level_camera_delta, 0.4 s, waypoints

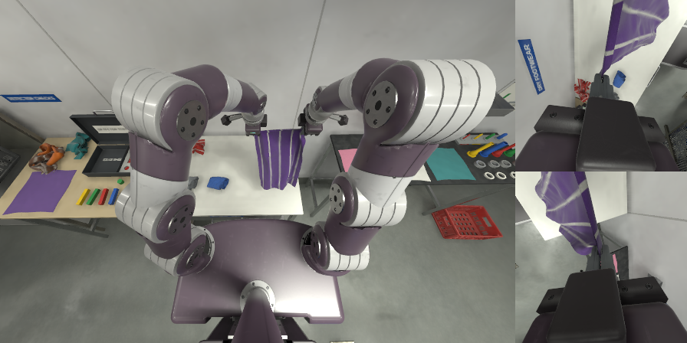R 185 505 474, 0 93 38, 1 -38 93, 7. L -15 507 473, 0 93 37, -1 37 -93, 2. Base. Head 0 60. Camera 1837, 0 87 50, 100 0 0

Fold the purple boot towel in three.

R500498494500500500501 L500498495500500500501 B500500500
